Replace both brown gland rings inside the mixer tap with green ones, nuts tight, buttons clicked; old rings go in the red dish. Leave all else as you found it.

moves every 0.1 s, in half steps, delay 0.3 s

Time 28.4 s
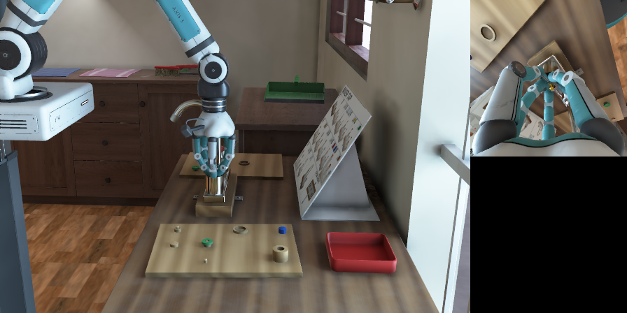C517 R487609574500600500505500600036t500474646i512496648m515521647r485522646l489496648e425465573

hold
Rl516505489
Rr507488493
R497494497
R497482497
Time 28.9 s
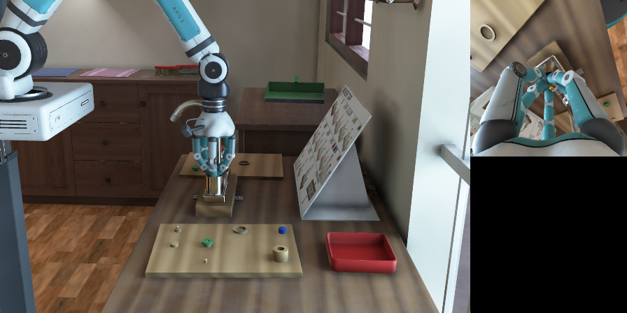C517 R487609574499600500505500600031t500477646i510496646m514520646r487519645l490497646e425465574

R499462497
R499434496
R504424482t500511495m490484490r508487493l517506489
R516460448t500513493i483506488m489482488r509485491l519507487
R527506416t500515493i481507487m487480487r510483490l521507485
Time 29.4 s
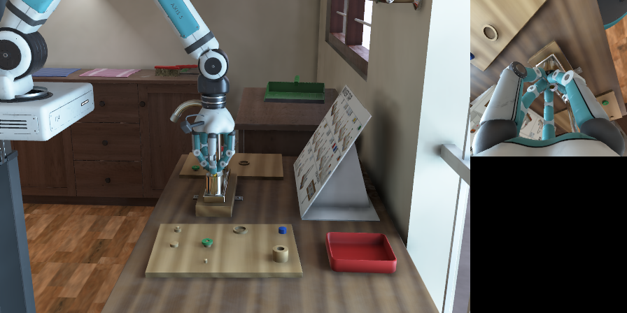C517 R487605574499600500505500600031t500477646i510496646m514520646r487519645l490497646e422464573

R533534404500502500500t500516492i480507486m487479486r511482489l522508484
R533542404
R530546407
R527548408
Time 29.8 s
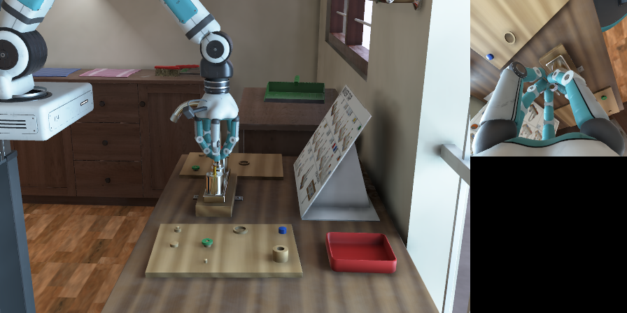C517 R490597564500600500505500600031t500477646i510496646m514519646r487519645l490497646e419462569

R529550409
R529552410
R527556414
R525560420
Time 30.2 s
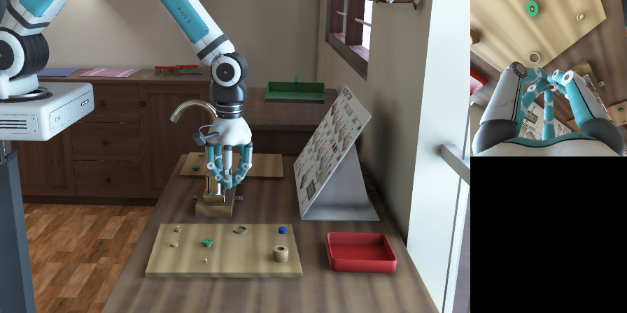C517 R497607544499600500506500600031t500477646i510496646m514519646r487519645l490497646e429470560

R520562435
R514560454
R508546477
R502526494
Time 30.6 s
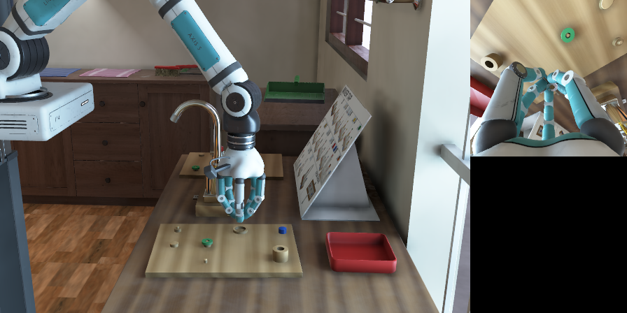C517 R503620526499600500506500600031t500477646i510496646m514519646r487519645l490497646e438482549

R497510501
R497500501t500511494i488505492m492484491r506488493l515505490
hold
hold
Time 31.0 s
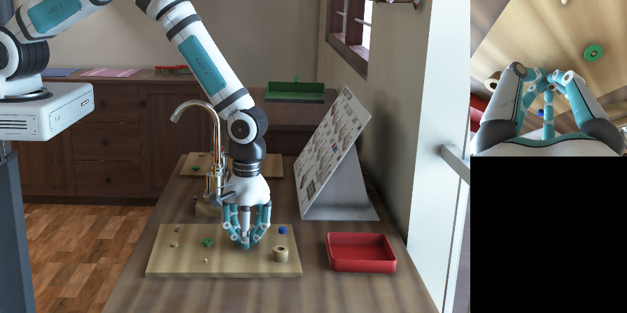C517 R506630520500600500506500600031t500477646i510496646m514519646r487519645l490497646e443491545

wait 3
R499498502
hold
hold
Rt500511495i488505493r506488494l514505491
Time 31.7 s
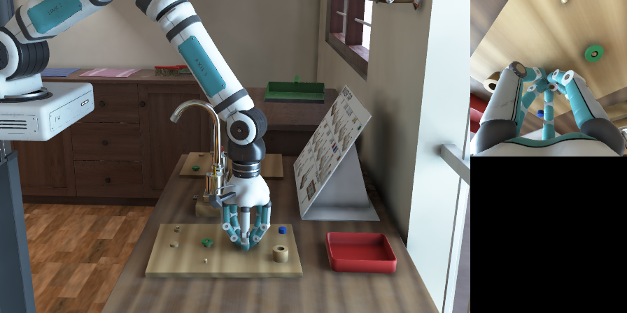C517 R506630520500600500506500600031t500476645i510496646m514519646r487519645l490496646e443491545

Rt500505498i494502497m496492496r503494497l507503496
Rt500499500i500501500m500500501r500500501l501500500
Ri501500500m500501500r500501500l499500500
Rm500501500r500501500
R498498499500498500500t500500499i501500499m500500499r499500499l499500499
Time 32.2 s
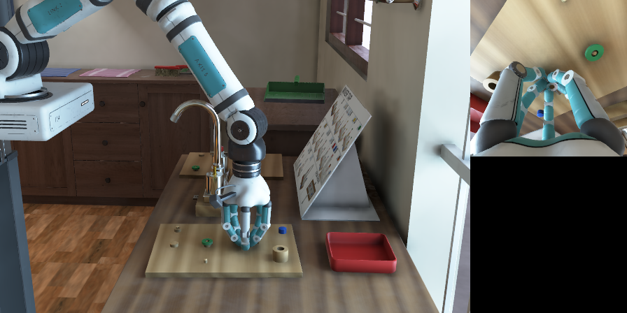C517 R506630520500600500506500600032t500476646i511496646m514519646r487519645l490496647e443491545

R497494501t500499499i501500499m501501499r499501499l499500499
R496472507t500494499i506498499m503504499r496504499l494498499
R492446516t500489501i513496500m506507500r493508501l487496500
R485430543t500488501i518494500m507508500r492510501l482495500
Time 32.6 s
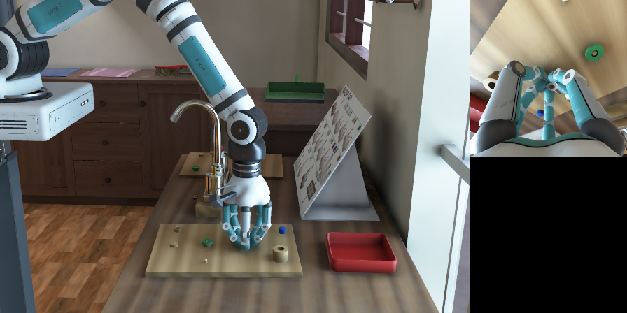C517 R506630520500600500505500600035t500474646i512496646m515521647r486521646l488496647e443491545

R476430570t500493501i517495501m504505500r495507501l482495500
R468436586t500498501r498503501l488496501
R467442590
R468446593502500501500t500502500r501499500
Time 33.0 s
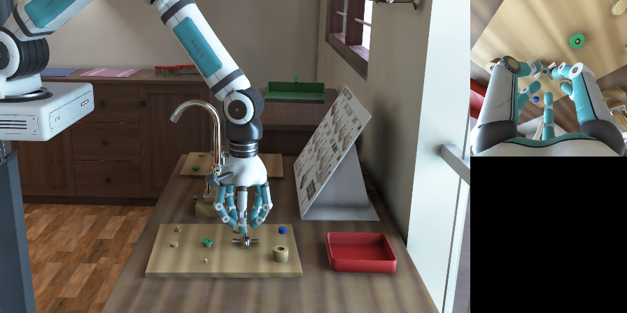C517 R504619526500600500505500600055t500463646i525492646m520528646r479528646l476492646e439484549

R468448593t500502500
R466450594r501499500l499500500
R466452594
R465456596
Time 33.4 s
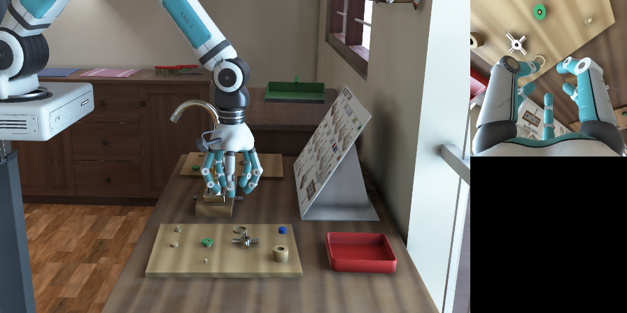C517 R497607546500600500505500600057t500463647i533489646m521529646r479530646l467489647e430471559

R466468594
R471502577
R479540554502502501500
R489570526
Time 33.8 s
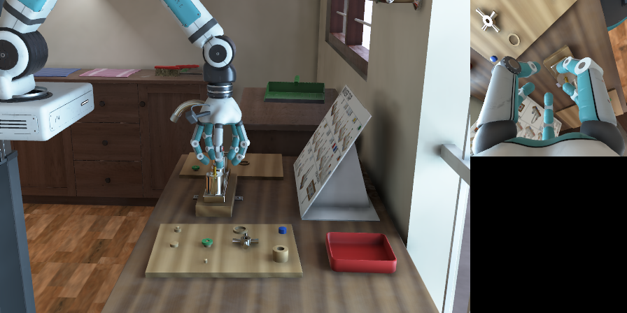C517 R490597567500600500505500600055t500465647i533489646m521529646r479529646l466489647e420462569

R496578507
R499560497
R497534497
R496514499
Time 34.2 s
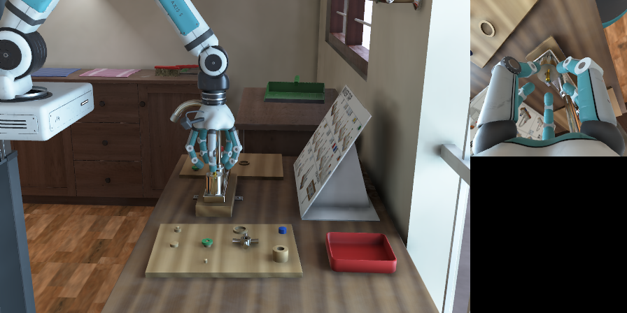C517 R487607577500600500506500600055t500465647i534489646m521529646r479529646l466489647e422464575

hold
hold
hold
hold
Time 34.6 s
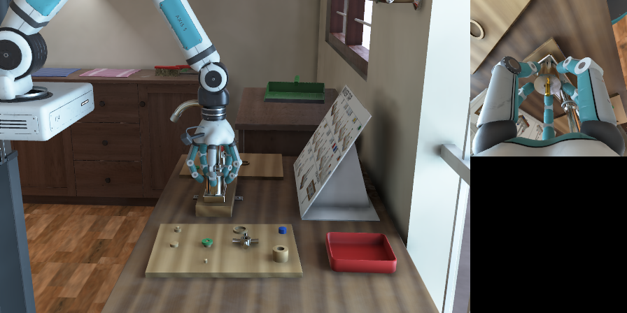C517 R487614577500600500506500600055t500465647i534489646m521529646r479529646l466489647e428468575

hold
R499498497
R499498496
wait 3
Rt500504500i497501500m499498501r502497500l504501500
Rt500505500i496501500m498497501r503496500l505502500
Rt500505500i496501500l505502500
R498498499500498500500t500505500i496501500m497496500r503496500l505502500
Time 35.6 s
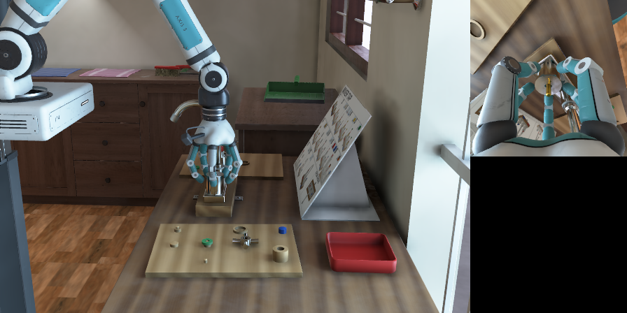C517 R487614577500600500506500600055t500465647i533489646m521529646r479529646l466489647e428468575

Rt500505500i496501500m496495500r503496500l505502500
Rt500505500i496501500r503496500l505502500
Rt500500499i496502500m496495500r503496500l501500500
R496496499t500504498i496501498m497496497r503496498l506501497
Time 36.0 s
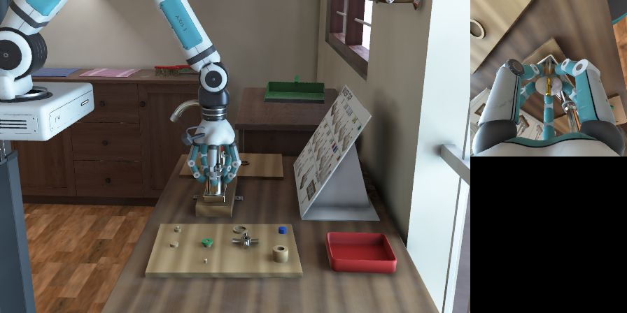C517 R487614577500600500505500600045t500471647i529490646m519525647r482525647l472491647e428468575

R496486499t500510495i488504494m492489493r507489494l514504493
R499468497t500516493i481506490m488484489r512484490l521507489
R499438497t500517492i480507489m487483489r512483489l522507488
R499414497t500516493i481506491l522507489
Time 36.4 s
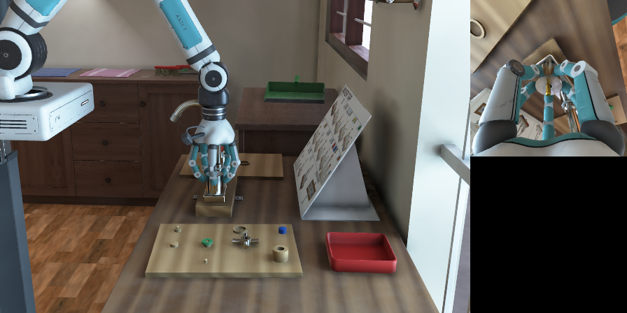C517 R487614577500600500505500600041t500471647i527491647m517523647r483523647l473491647e428468575

R498400499m488483490l522506489
R503404492i481506491
R521444465
R541494436
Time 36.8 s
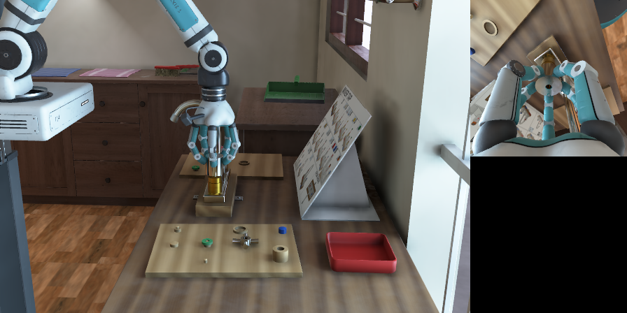C517 R487600577500600500505500600039t500473646i526491646m516522646r484522646l474492646e420462574

R553528421
R553542421
R548548423
R547550425
